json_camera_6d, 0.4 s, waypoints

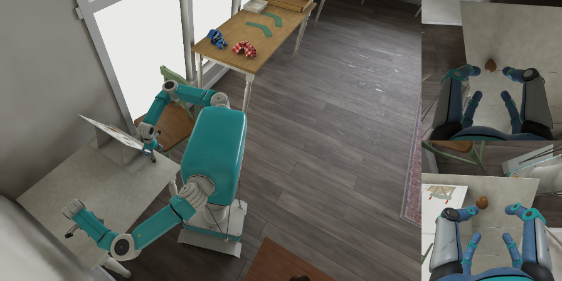R -351 74 1437, 0 62 78, 25 76 -60, 63, tips 0 -38 123, 38 0 123, 0 38 123, -38 0 123. L -577 422 1157, -1 62 79, -97 19 -16, 55, tips 0 34 123, 34 0 123, 0 -35 123, -34 0 123. Base. Camera 1302, 1 -62 -78
{"right": {"position": [-0.351, 0.074, 1.437], "rotation": [0.969, -0.192, 0.153, 0.245, 0.758, -0.604], "gripper": 0.063, "thumb": [0.000, -0.038, 0.123], "index": [0.038, 0.000, 0.123], "middle": [0.000, 0.038, 0.123], "ring": [-0.038, 0.000, 0.123]}, "left": {"position": [-0.577, 0.422, 1.157], "rotation": [0.247, 0.766, -0.593, -0.969, 0.187, -0.163], "gripper": 0.055, "thumb": [0.000, 0.034, 0.123], "index": [0.034, 0.000, 0.123], "middle": [0.000, -0.035, 0.123], "ring": [-0.034, 0.000, 0.123]}, "base": [0.000, 0.000, 0.000]}

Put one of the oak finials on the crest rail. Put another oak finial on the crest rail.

{"right": {"position": [-0.352, 0.085, 1.455], "rotation": [0.969, -0.192, 0.152, 0.245, 0.758, -0.604], "gripper": 0.049, "thumb": [0.000, -0.031, 0.122], "index": [0.027, 0.000, 0.121], "middle": [0.000, 0.027, 0.121], "ring": [-0.027, 0.000, 0.121]}, "left": {"position": [-0.575, 0.432, 1.172], "rotation": [0.236, 0.770, -0.593, -0.972, 0.174, -0.160], "gripper": 0.055, "thumb": [0.000, 0.034, 0.123], "index": [0.034, 0.000, 0.123], "middle": [0.000, -0.035, 0.123], "ring": [-0.034, 0.000, 0.123]}, "base": [0.000, 0.000, 0.000]}
